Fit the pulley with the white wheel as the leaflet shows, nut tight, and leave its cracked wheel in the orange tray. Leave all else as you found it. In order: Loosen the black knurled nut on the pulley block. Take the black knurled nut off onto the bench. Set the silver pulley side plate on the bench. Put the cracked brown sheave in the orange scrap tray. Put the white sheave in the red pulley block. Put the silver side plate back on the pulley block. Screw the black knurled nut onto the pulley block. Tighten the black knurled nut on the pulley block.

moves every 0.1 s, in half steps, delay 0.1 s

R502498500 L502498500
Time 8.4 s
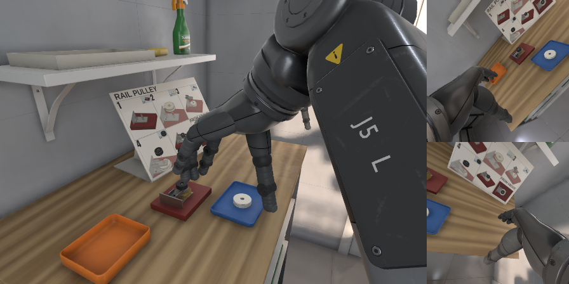C523 R559559428500600500427500568096t515488623i521606624m504606625r487607622l472604602e643541443 L506545318500600500573500432096t515512623i521394624m504394625r487393622l472396602e533543239

B503497496
B512491487
B524482474
L502498512 B535473462
B542466454
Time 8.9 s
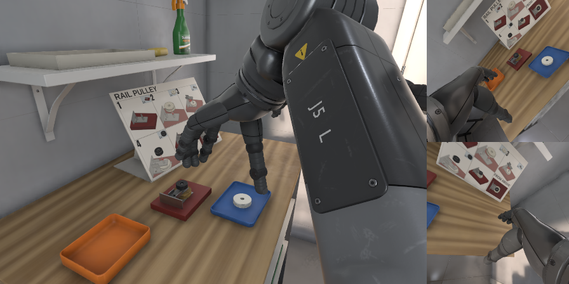C523 R564558439500600501430500571096t515488623i521606624m504606625r487607622l472604602e647541449 L505544331500600501570501429096t515512623i521394624m504394625r487393622l472396602e529543249

B547462448
B547462448
R503494493 B545463449
B540468456
B531475466
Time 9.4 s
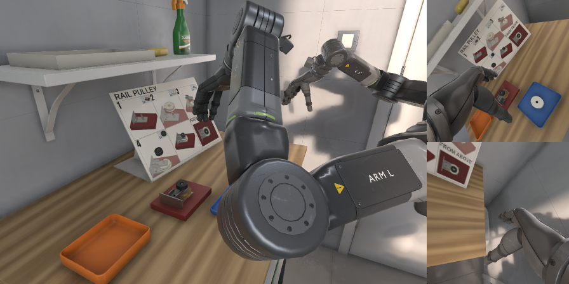C523 R585559484500600500444500583096t515488623i521606624m504606625r487607622l472604602e668541477 L507545389500600500556500417096t515512623i521394624m504394625r487393622l472396602e516543301

B520485479
B508494490
hold
hold
hold
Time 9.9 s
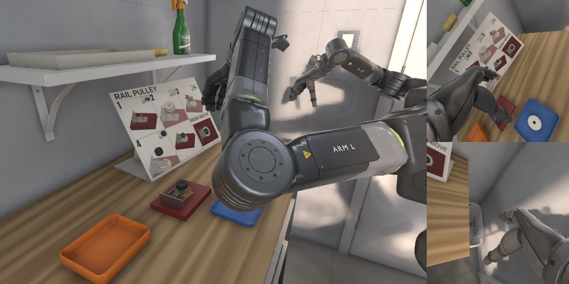C523 R592558494500600500449500586096t515488623i521606624m504606625r487607622l472604602e677541486 L510544404500600500551500414096t515512623i521394624m504394625r487393622l472396602e513543321

hold
hold
hold
hold
hold
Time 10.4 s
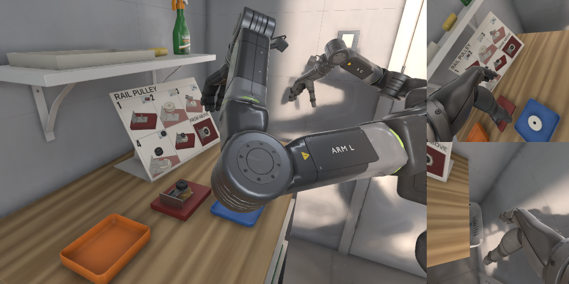C523 R592559495500600500449500586096t515488623i521606624m504606625r487607622l472604602e677541486 L510545405500600500551500414096t515512623i521394624m504394625r487393622l472396602e513543322

hold
hold
hold
hold
Li501500500r500511501l500502501
Li502500500m501500500r500542494l502524507
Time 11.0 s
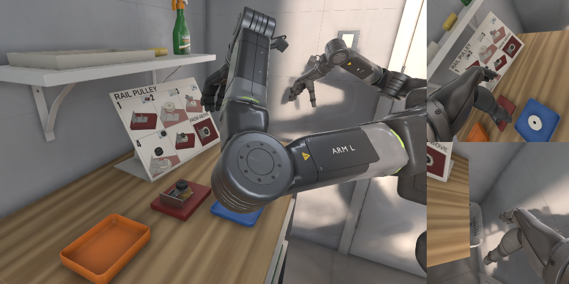C523 R592559495500600500449500586096t515488623i521606624m504606625r487607622l472604602e677541486 L510545405500600500551500414096t515512623i521394624m504394625r487393622l472396602e513543322

Li502500500m502500500r502563467l506554496
Lr503551448l507561468
Ll505539455
Ll501511465
Ll500499484
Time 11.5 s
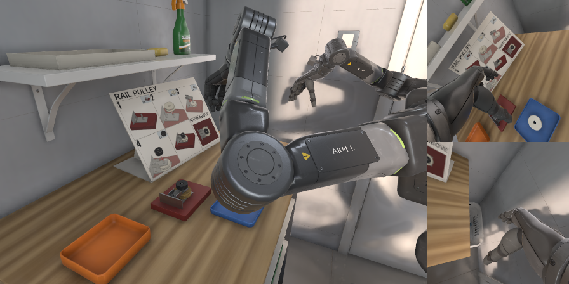C523 R592559495500600500449500586096t515488623i521606624m504606625r487607622l472604602e677541486 L510545405500600500551500414096t515512623i523394624m506394625r490461572l479463570e513543322

Li501502501r500499495l500499494
L493506495500502500500t500494501i501509501m500506500
L478522487500504500500t500489501i500514501m500512500
L458542476500506500500t500489501i500512500m500512500
L445556468500508500500t500488500i500510500m500512500
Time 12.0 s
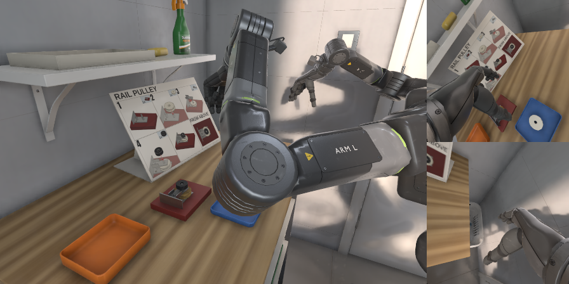C523 R592559495500600500449500586096t515488623i521606624m504606625r487607622l472604602e677541486 L508547404500600500550500414089t515506624i524404626m506400625r490460567l478461560e514542318

L436566463500510502500t500487500i500511500m500512500
L432570462502512502500t500487500i500512500m500512500
L430570462502512502500t500487500i500511500m500512500
L430570462502512500500t500494500i500502500m500503500l500500499
L432572466500510500500t501478496i499510498m500510497r500500497l501499498
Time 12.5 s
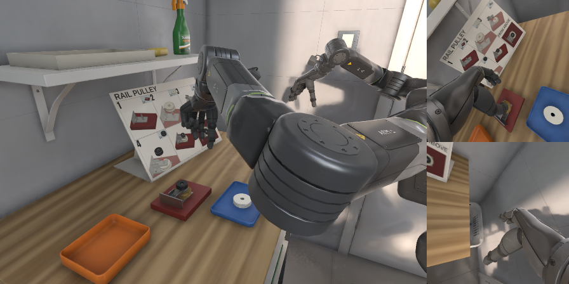C523 R592559495500600500449500586096t515488623i521606624m504606625r487607622l472604602e677541486 L493562396500600500543500410052t515487624i524422626m506419625r490460566l478461560e524529301

L438574467500510502500t500499500i500502500m500504500r500500499l501500500
L454570474t500493499i500506499m500506499l501500500
L473562484500504502500t499508502i501497501m500499502r500500501l500500501
L491542493t500504501
hold
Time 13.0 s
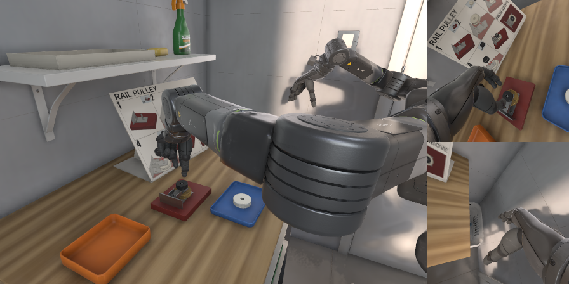C523 R592559495500600500449500586096t515488623i521606624m504606625r487607622l472604602e677541486 L479580389500600500537500407035t515477624i524428625m506426625r490460565l479461559e526528299

Li500499500
hold
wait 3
L504496499
L506494499
hold
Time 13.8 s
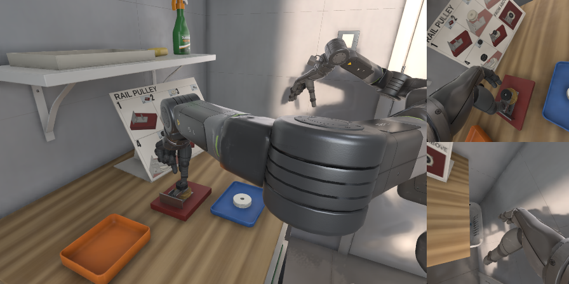C523 R592559495500600500449500586096t515488623i521606624m504606625r487607622l472604602e677541486 L479582389500600500536500407041t515481625i524425625m506425626r490460566l479461560e526528299

hold
hold
L504516499
L504532499
L504540499
L502530500
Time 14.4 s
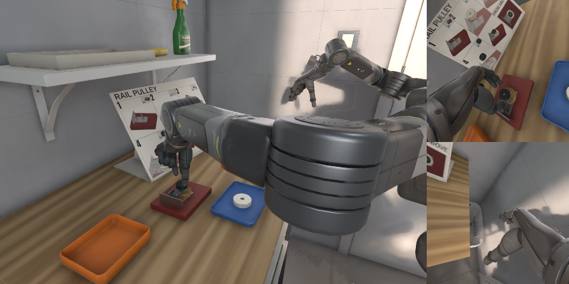C523 R592559495500600500449500586096t515488623i521606624m504606625r487607622l472604602e677541486 L480585389500600500536500407041t515481625i524425625m506425626r490460566l479461560e526528299

L504518499
hold
hold
hold
Lt500496500i500503500m500504500
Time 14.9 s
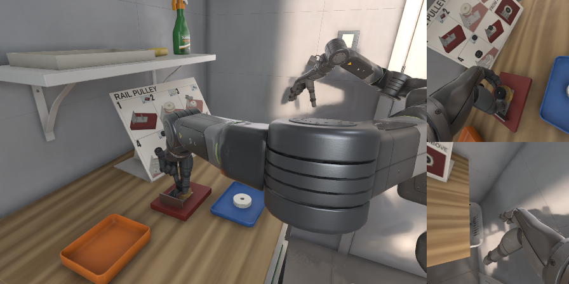C523 R592559495500600500449500586096t515488623i521606624m504606625r487607622l472604602e677541486 L480589389500600500536500407041t515481625i524425625m506425626r490460566l479461560e525528300

Lt500491500i500509500m500509500
Lt500497500i500501500m500502500
Lt501489498i499505499m500505498r500500499l500500499
Lt500497500i500504500m500505500r500500501l500501500
Lt500499500m500505500l500501500
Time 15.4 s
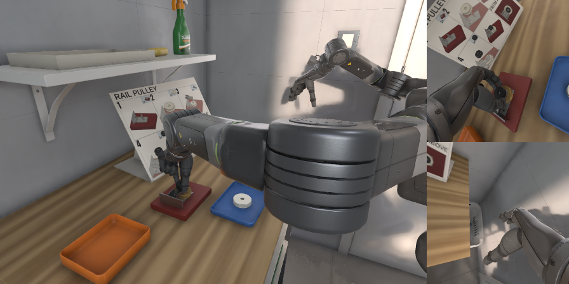C523 R592559495500600500449500586096t515488623i521606624m504606625r487607622l472604602e677541486 L480590389500600500536500407027t516473624i524431625m506431625r490460565l479461559e525528299

Lt499502500i500504500m500499500r500500501
L502498500t500492498i499502499m500503498r500500499l500499499
Lt501481495i499506498m500508497r500500497l501499498
Lt502477493i499508497m500511496l501500497
Lt501482495i499506498m500508497r500500497l501500497
Li499507498m500509497r500500497
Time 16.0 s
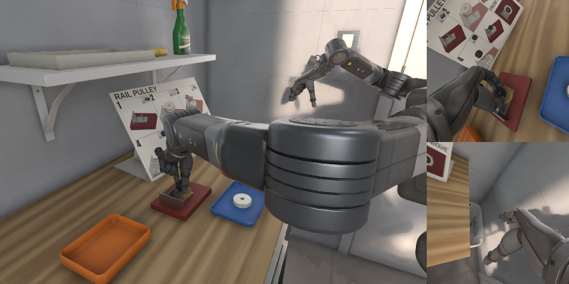C523 R592559495500600500449500586096t515488623i521606624m504606625r487607622l472604602e677541486 L480590389500600500536500407023t516472624i524435625m506433625r490460564l479461557e525528300

Lr500500497l501500497
Lr500500497l500500498
hold
Lr500500497l500499498
L502496500500492500500
L502496500500476500500
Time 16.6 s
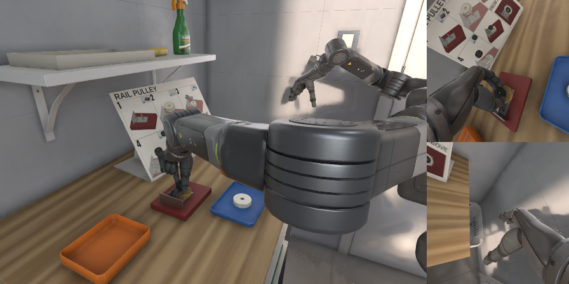C523 R592559495500600500449500586096t515488623i521606624m504606625r487607622l472604602e677541486 L480590389500600500536500407023t516472624i524435625m506434625r491460559l479461554e525528300

L502496500500456500500r499499499l500499499
L502498500500438500500e502498498
L502498500500426500500t504479493i499508498m499511496l500499499
L500498498500418500500t507477492i498508498m499514495r500499499l500499499
L497496496500416500500t511476492m499515494
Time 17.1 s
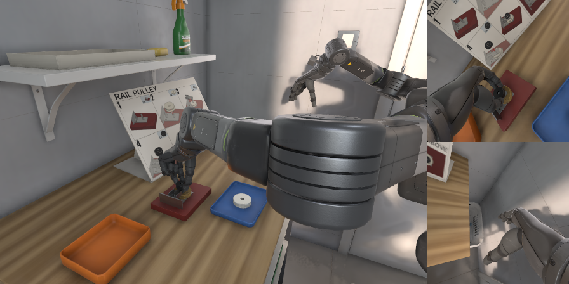C523 R592559495500600500449500586096t515488623i521606624m504606625r487607622l472604602e677541486 L480590390500600500572500430021t509471623i524437624m507432625r490459557l479459552e525528300

L497496496500414502500r500499499
L499496496498418502500t512476492r500498499
L502496498498432500500t506476492i498509497m499513495
L502496500500454500500
L502496500500476500500t500477492i498511497
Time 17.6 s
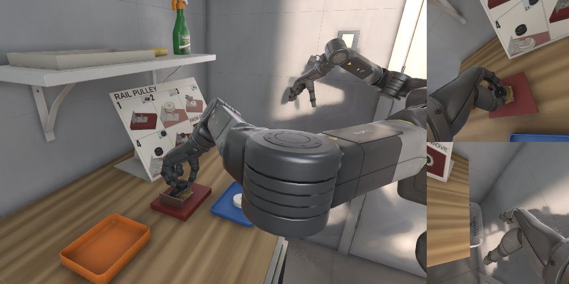C523 R592559495500600500449500586096t515488623i521606624m504606625r487607622l472604602e677541486 L480589389500600500598500481022t519471624i524434625m507434625r490457556l478458551e520536306

Lt499483495i499508498m499508497
Lt498484495i499507498
Lt498485495m499507497
Lt499486496i499506498m500506498
L502498498500502500500t500495499i500502499m500503499
L502498498500504500500t501500500i500499500m501500500
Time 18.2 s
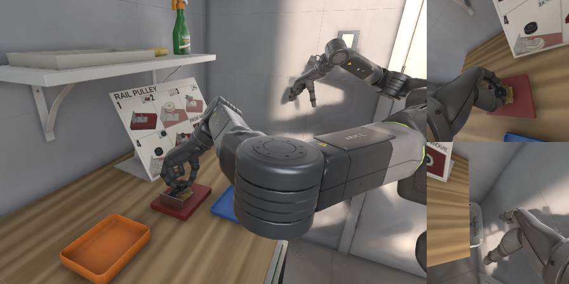C523 R592559495500600500449500586096t515488623i521606624m504606625r487607622l472604602e677541486 L480589389500600500600500492023t518472624i523434625m506434625r490457556l478458551e519538308

L504498499500504500500t500501500i500499500m500499500
L504496499500508500500t500501500i500498500m500498500
L504488499500526500500t500502500i500498500m500497500
L502480500500550500500t499506500i500495500m500495500r500501501l500500501
L502480500500572500500t498508500i500493500m500493500r500502504l500502504
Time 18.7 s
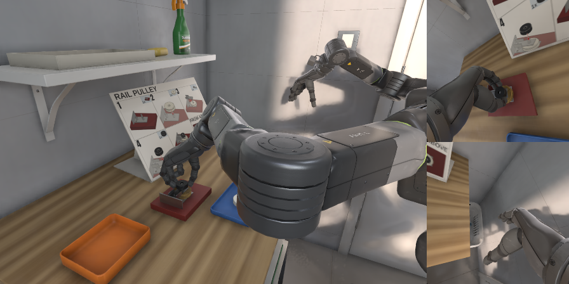C523 R592559495500600500449500586096t515488623i521606624m504606625r487607622l472604602e677541486 L480589389500600500598500480028t519475624i524431625m506431625r490457556l478458551e520537307

L502488500500586500500t497506500l500501503
L504496499502592500500t497503500r500501506l501502505
L502496498502590500500r500501505l500500503
L500496500502586502500r500501504l500500503
L500494500502582502500r500500502l500500502
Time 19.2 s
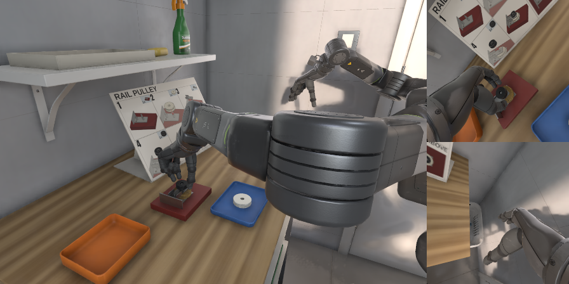C523 R592559495500600500449500586096t515488623i521606624m504606625r487607622l472604602e677541486 L480587389500600499557499418042t516482624i524425625m506425625r490460564l478460557e526526299

L500496500502584500500r500500502
L502496500502588500500
L502498502502592500500l501500501
L504498501500604500500
L504498499500618500500
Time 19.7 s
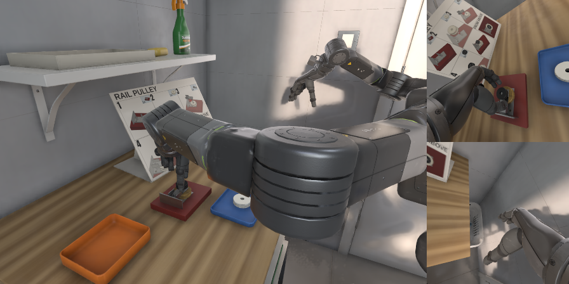C523 R592559495500600500449500586096t515488623i521606624m504606625r487607622l472604602e677541486 L480587389500600500487500401042t516482624i524425625m506425625r490460566l479460559e521535305

L502496500500630500500
L502498500500632500500
L504496501500610500500e465552616
L504496499498578500500
L504496497496552503500
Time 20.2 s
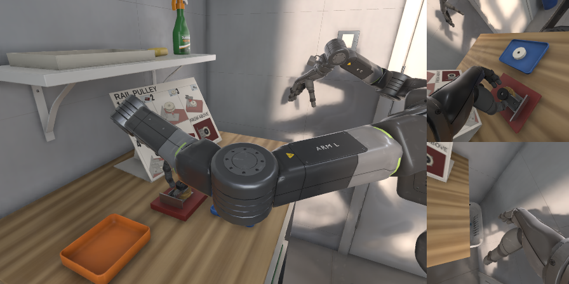C523 R592559495500600500449500586096t515488623i521606624m504606625r487607622l472604602e677541486 L480587390501600501413501450042t516482624i524425625m506425625r490460566l479460559e512550329

L504498497498546500500
L504498499498544500500e492486542
L502498500498544500500e493464533
L502496500498542502500e492446527
L502498500500544500500e496444529
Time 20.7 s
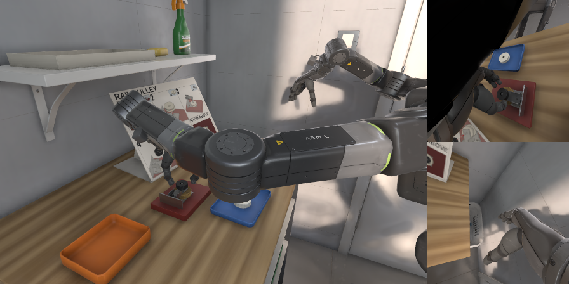C523 R592559495500600500449500586096t515488623i521606624m504606625r487607622l472604602e677541486 L480587389500600500402501482042t516482624i524425625m506425625r490460566l479460559e510547337

L502498500500544500500e497444533
L502498498500544500500e499450533
L502496498500544502500e499454533
L504498497498544500500e501460534
L504500497498552500500e503462536
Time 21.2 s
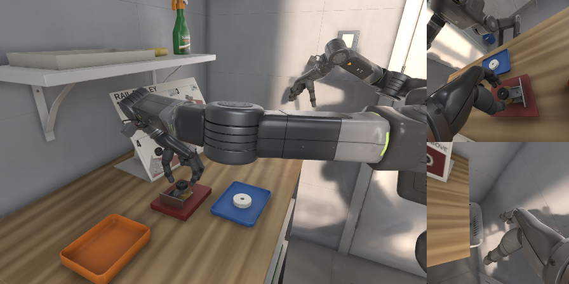C523 R592559495500600500449500586096t515488623i521606624m504606625r487607622l472604602e677541486 L480587389500600501402500518042t516482624i524425625m506425625r490460566l479460559e509535343

L504506497498562500500e504466538
L502506500500552500500
L502502500
hold
hold
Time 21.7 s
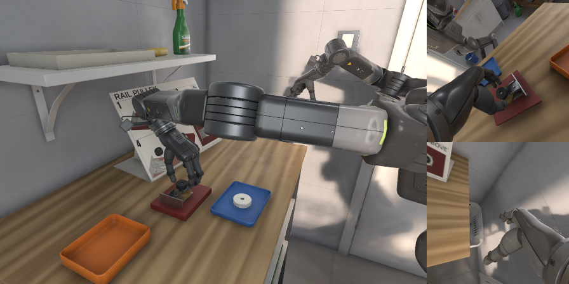C523 R592559495500600500449500586096t515488623i521606624m504606625r487607622l472604602e677541486 L480588389501600500414500551042t516482624i524425625m506425625r490460566l479460559e510529350

hold
hold
Lt499496500i500503500m500504500
L502498500500496502500t499490500i500509500m500509500
L502498500500494502500t500492500
L500496498500494500500t501495499i500501500m500502499
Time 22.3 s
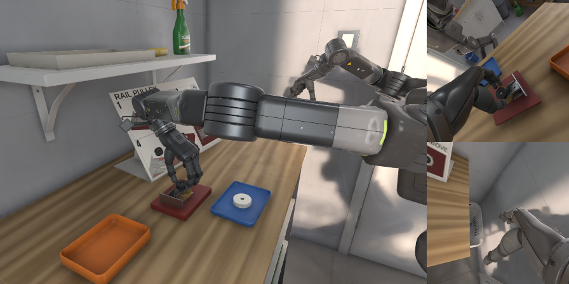C523 R592559495500600500449500586096t515488623i521606624m504606625r487607622l472604602e677541486 L480588389500600500413500549030t515476624i524430625m506431625r490460566l479460559e510529349

L502496498500496500500t501491498i499503500m500503499r500500497l500500498
L502496500500492500500t501486497i499505499m500505498
L504496499500474500500t501490498i500505499m500505499r500500497l500500497
L504496497500450500500t501489498i500505499m500505499r500500497
L504498497500420500500i499506499m500505499l501499498e501504464
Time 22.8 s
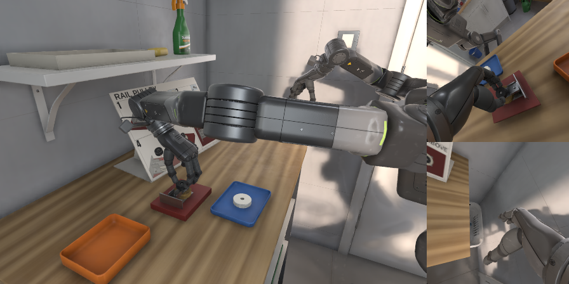C523 R592559495500600500449500586096t515488623i521606624m504606625r487607622l472604602e677541486 L479588389500600500408500539024t515472624i524432625m506433625r490460563l479460556e510529349

L504498497500396500500t502487497r500500497l501499498
L502498498500382500500t503486496m500505498r500500497l500499498
L504498497500376500500i499506498l500500498
L504498499500376500500r500499497l500500498
L504498499502378500500
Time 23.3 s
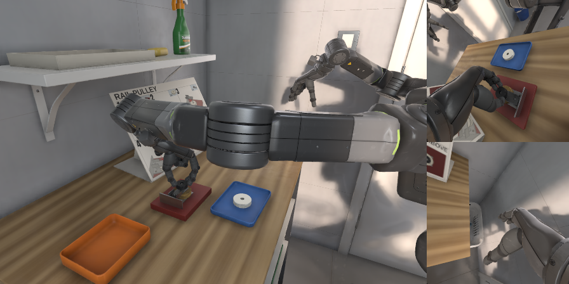C523 R592559495500600500449500586096t515488623i521606624m504606625r487607622l472604602e677541486 L479588389500600499411500454023t514472624i524433625m506434624r491460559l479459553e511532333

L504498499502378502500
L504498499502378502500r499499499l500499499
L504498499502382502500
L502498500502386500500
L502498502502390500500t504487497r500498499e539534448
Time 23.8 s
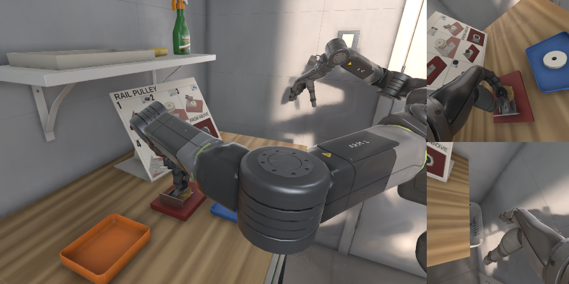C523 R592559495500600500449500586096t515488623i521606624m504606625r487607622l472604602e677541486 L479588389500600499489499401023t514471624i524433625m506434624r490458556l478458551e520541307

L502498502500398502500
L502498502500400502500
L502498502500400502500
L502498502500398502500
L502498502500394502500
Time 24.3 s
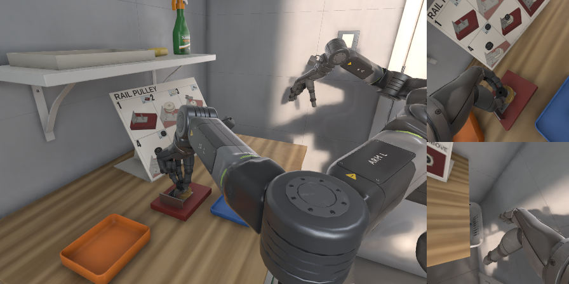C523 R592559495500600500449500586096t515488623i521606624m504606625r487607622l472604602e677541486 L479588389500600500567499426023t515472624i524433625m506434624r490457556l478458551e526546298

L502498502500388500500
L502498502500382500500
L500498502498378500500
L500498502498376502500e449460605
L500498500498376502500e456454610
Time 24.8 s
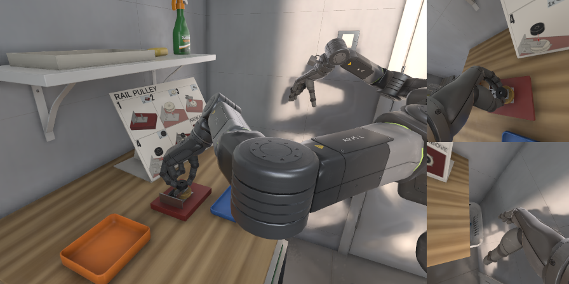C523 R592559495500600500449500586096t515488623i521606624m504606625r487607622l472604602e677541486 L480588389501600501600499510023t515472624i524433625m506434624r490457556l478458551e518540310

L502496500498376500500
L500496500498376500500e472464611
L500498500496376499500
L502498500496378499500e489470591
L502498500498394498500e495470576
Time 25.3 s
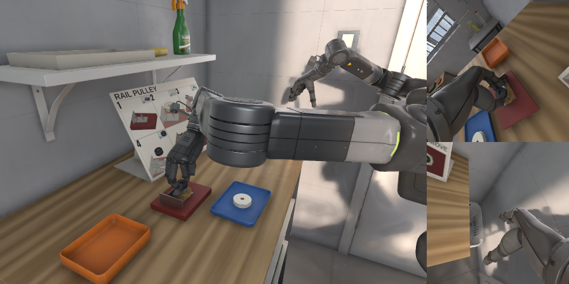C523 R592559495500600500449500586096t515488623i521606624m504606625r487607622l472604602e677541486 L479588389500600501545499589023t514472624i523433625m506434624r490457556l478458551e510531334

L502496498498414500500e500468557
L502496498500446500500
Lt505486496
hold
hold
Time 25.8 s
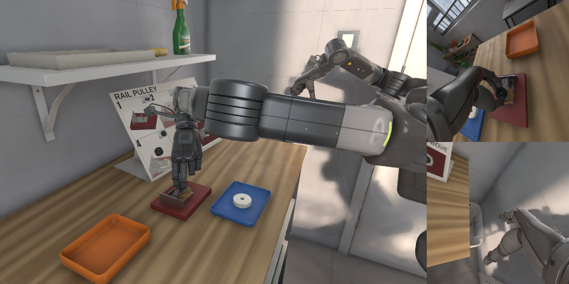C523 R592559495500600500449500586096t515488623i521606624m504606625r487607622l472604602e677541486 L479588389500600500496500600023t514472624i523433625m506434624r490457556l478458551e510527345

Lt504488497i499505499m500504499
L502498498498504500500t502495499i500502500m500502500
L502498498498506500500t500501500i500499500m500499500
L502498498500510498500t500501500
L502494500500528498500t500501500i500498500m500498500
L502488500500552500500t500501500i500497500m500497500
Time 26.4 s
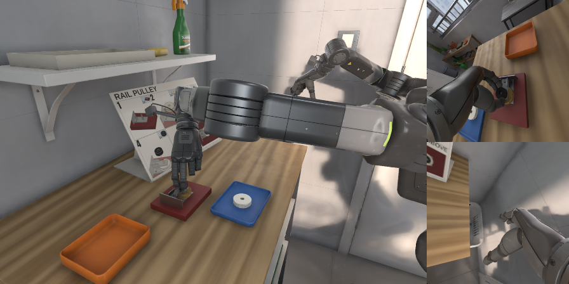C523 R592559495500600500449500586096t515488623i521606624m504606625r487607622l472604602e677541486 L479588389500600500499500600026t514474624i524432625m506433624r490457556l478458551e510527345

Re498500500 L504488499500586500500t500504500i500495500m500495500e505494453
L504492497500614500500t501508500i500494500m500493500r500501502l500502504e508504430
L504496499500628500500t501507500i500496500r500502506l500501503e513516411
L504498499500632500500t501504500r500502504l501502506
L504498501500632500500r500502506l501501504
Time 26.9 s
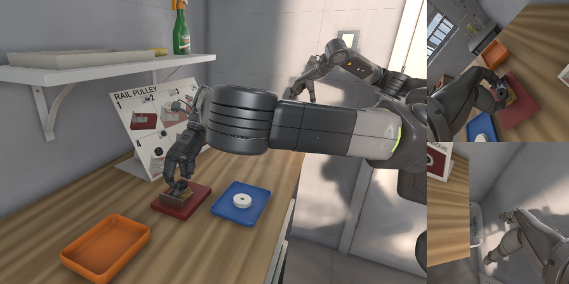C523 R592559495500600500449500586096t515488623i521606624m504606625r487607622l472604602e677541486 L479587389500600500565500576040t515481624i524426625m506426625r490458558l478460554e511527332

L504498499500632500500r500501505l501501504
L502498500500632500500l500500502
L502496498502630500500m501500501l500500502
L502498498502622502500r500500501l500500501e547550420
L502496498502614502500
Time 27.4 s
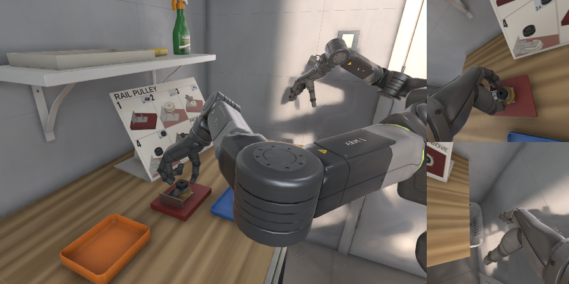C523 R592559495500600500449500586096t515488623i521606624m504606625r487607622l472604602e677541486 L480587389501600499595499468042t515482624i524425625m506425625r490460565l479461559e522545303

L500496498502606500500
L500496498502604500500
L500496498502604500500
L502498498502604498500
L500496500502604498500
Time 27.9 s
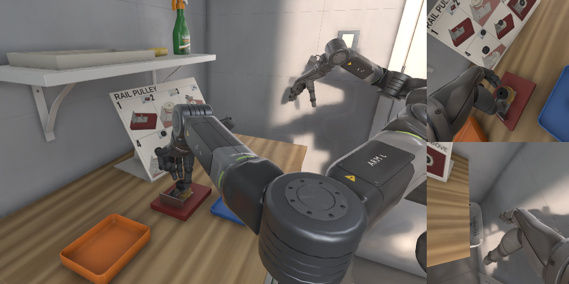C523 R592559495500600500449500586096t515488623i521606624m504606625r487607622l472604602e677541486 L480587389499600499544499410042t515482624i524425625m507425626r490460566l479461560e525546299

L502496502502610498500
L502496500502616500500
L502496500502624500500
L502496500502628500500e448450613
L502496502500634500500
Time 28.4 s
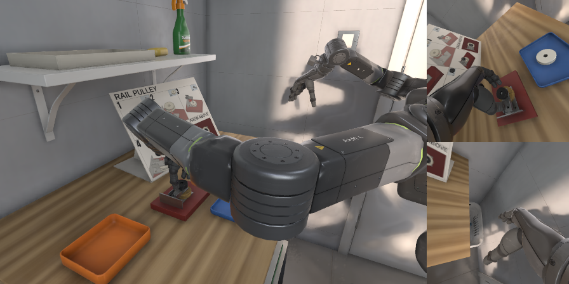C523 R592559495500600500449500586096t515488623i521606624m504606625r487607622l472604602e677541486 L479587389500600500446500416042t515482624i524425625m507425626r490460566l479461560e515537318

L502496500500634502500
L504498499500634500500e477472631
L504498499498634500500
L504498499498624500500
L504504499498606500500e500488567
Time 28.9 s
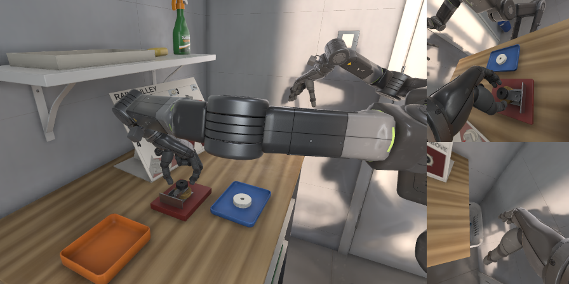C523 R592559495500600500449500586096t515488623i521606624m504606625r487607622l472604602e677541486 L479587389500600501400500509042t515482624i524425625m507425626r490460566l479461560e509530345

L502506498498576500500
L502504498498542502500
hold
hold
hold
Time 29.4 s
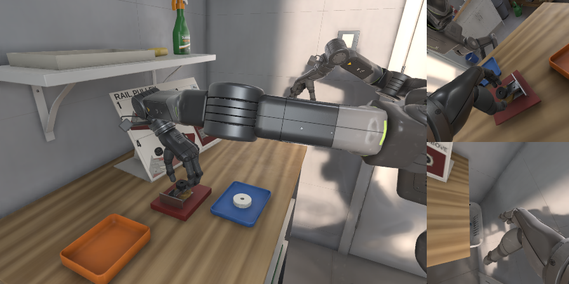C523 R592559495500600500449500586096t515488623i521606624m504606625r487607622l472604602e677541486 L479588389500600501414500551042t515482624i524425625m507425626r490460566l479461560e510529349

hold
L502496500498498500500t500495500i500504500m500505500
L502496500498496500500t500490500i500509500m500511500
L502498498500494500500t500497500i500501500m500502499
L502498498500494500500t500493499i500503500m499503499r500500499l500500499
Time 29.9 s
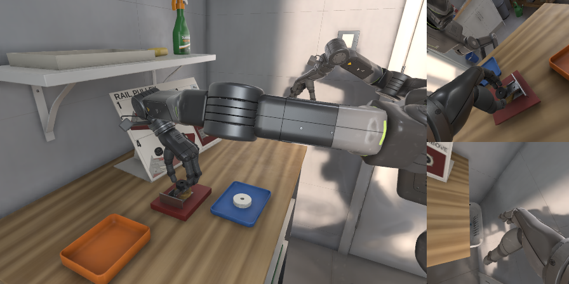C523 R592559495500600500449500586096t515488623i521606624m504606625r487607622l472604602e677541486 L479588389500600500413500550029t515476624i524431625m507432626r490460566l479461560e510529350

L502498498500494500500t500497500i500503500m500504500r500500501l501500500
L502496500500492500500t500496500m500504500
L504496499500474500500t500502500i500504500m500499500r500500501e500498498
L502496500500452502500t500495499i500501500m500502499r500500499
L502498498500420502500t501490497i499503499m499505498r500500497l500500498
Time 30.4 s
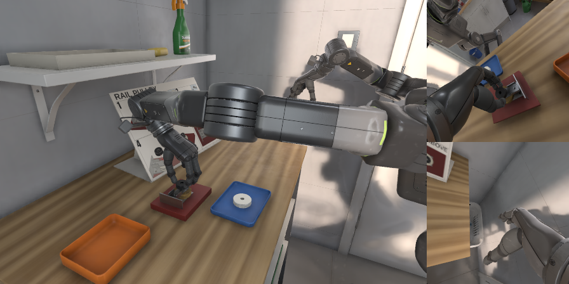C523 R592559495500600500449500586096t515488623i521606624m504606625r487607622l472604602e677541486 L479588389501600500408501538027t515475624i524434625m506432625r490460566l479461560e510529349

L502498498502396502500t501492498i499502499m500504499l500500497
L502496500502382500500t501493499i499504499m500505499r500500497e505514412
L504496499502380500500t501492498m500506498r500500497l501500497
L504496499500378500500t501491498i499505499r500500497
L502496500500378500500t501489497i499506498m499507497r500500497l500500498
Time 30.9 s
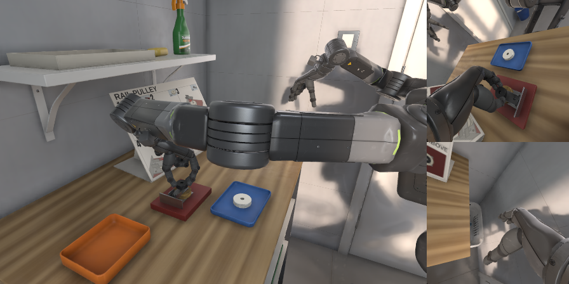C523 R592559495500600500449500586096t515488623i521606624m504606625r487607622l472604602e677541486 L479588389500600500411500454024t515472624i524433625m507433625r491460562l479461556e511532333

L502496500500378500500t500491498i499505499m500506498r500500497l500500498
L502498500502380500500t500489498m500507498l500500498
L500496500502382502500t500489497i499506499r500499498l500499498
L500496500502384502500t500490497i499505498m499506498r499499498
L500498502502390502500t500489497i499506498m499507498l500499499
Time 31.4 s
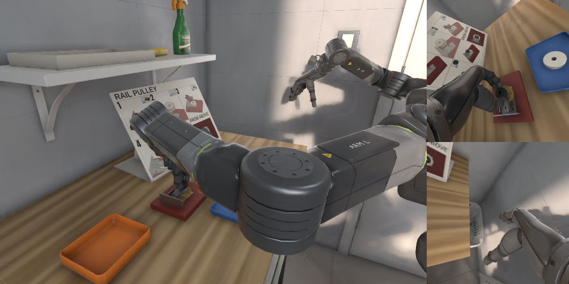C523 R592559495500600500449500586096t515488623i521606624m504606625r487607622l472604602e677541486 L479588389500600499489499401023t516472624i524434625m507433625r491460558l479460553e520542307

L500498502502394500500r499499499l500499499e527520466
L500496500500398500500m500506498
L500496500500398500500t499488497i500505499r500498499l500499499
L500498500498396502500
L500498500500392502500
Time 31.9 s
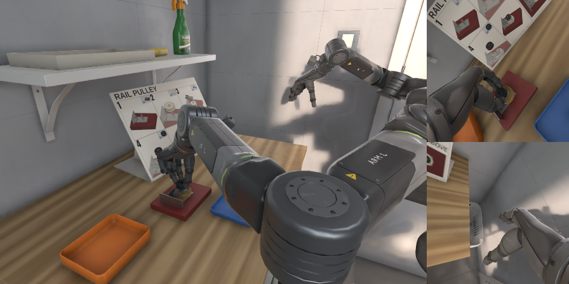C523 R592559495500600500449500586096t515488623i521606624m504606625r487607622l472604602e677541486 L480588389501600500568500427023t515473624i524435625m506434625r490458556l478459551e526546298

L500498498500386500500
L500498498500382500500
L500498498498378500500
L500498498496378501500e449456605
L500498498496376499500
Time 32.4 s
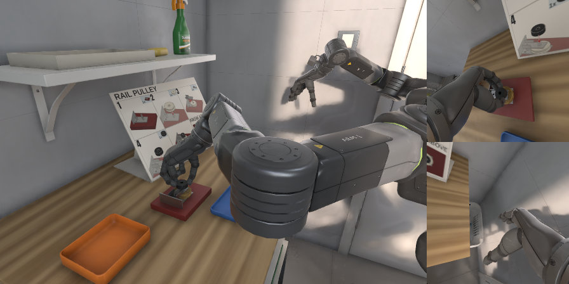C523 R592559495500600500449500586096t515488623i521606624m504606625r487607622l472604602e677541486 L479588390500600502599500511023t514473624i524435625m506434625r490458556l478458551e518540310

L499496496496376499500t502487497i499503499e464454612
L501498496496376501500
L501496496496376501500e482474598
L504498497498378498500e489472591
L504496497498392498500e497464573
